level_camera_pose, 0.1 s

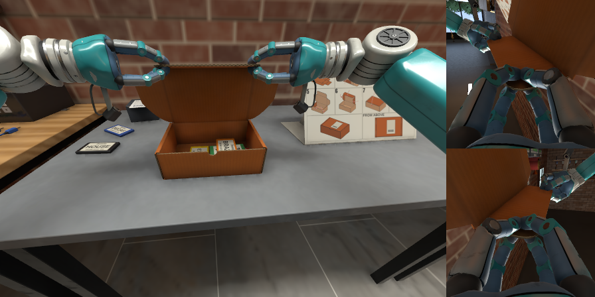R 64 25 357, -97 8 23, -21 -75 -63, 2, tips 0 -6 123, 6 0 123, 0 10 122, -9 0 122. L -120 23 335, 89 7 44, -34 75 57, 2, tips 0 8 123, 7 0 123, 0 -8 123, -7 0 122. Base. Head 0 33. Camera 1044, 0 54 84, 100 0 0
R516506339403508523479425437002t500500500i500500500m500500500r500500500 L470506334589507544466575557002t500500500i500500500m500500500r500500500 B500500500 E500500

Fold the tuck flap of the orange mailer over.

R516502341403519518476409468000t500520486i474498479m501475482r524498483 L470501335590518540470592526000t500481487i473500480m501528478r524500482 E499500
